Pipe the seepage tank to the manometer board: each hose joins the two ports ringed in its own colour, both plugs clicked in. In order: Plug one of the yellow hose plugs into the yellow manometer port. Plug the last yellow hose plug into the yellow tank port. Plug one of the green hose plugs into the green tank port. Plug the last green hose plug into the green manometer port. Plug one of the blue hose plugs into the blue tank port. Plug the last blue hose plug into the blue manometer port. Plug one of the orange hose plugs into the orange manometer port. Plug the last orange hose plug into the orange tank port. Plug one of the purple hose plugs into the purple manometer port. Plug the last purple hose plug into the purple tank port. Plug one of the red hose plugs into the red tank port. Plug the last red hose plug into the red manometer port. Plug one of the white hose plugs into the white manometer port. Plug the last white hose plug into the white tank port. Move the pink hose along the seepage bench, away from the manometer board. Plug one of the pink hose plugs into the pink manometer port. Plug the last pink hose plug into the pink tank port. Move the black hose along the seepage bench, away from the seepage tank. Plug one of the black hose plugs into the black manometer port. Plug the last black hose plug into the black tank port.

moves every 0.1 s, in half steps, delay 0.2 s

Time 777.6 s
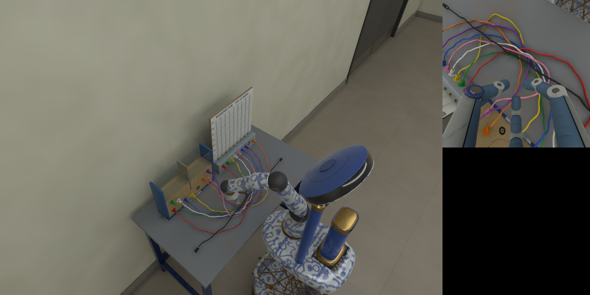C547 R513902531520590539443543430027t500479647i519511646m481511647e558798475

R588512599512494493500
R588512599512496493500
R586512600511496491500
R583512600509496492500
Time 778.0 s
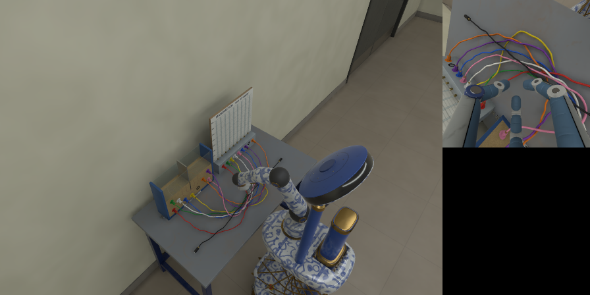C547 R532905552523586546448551431027t500479647i519511646m481511647e561797480

R583512600509496492500
R585512601508498491500e464522538
R583512603508500491500
R582512604508500491500
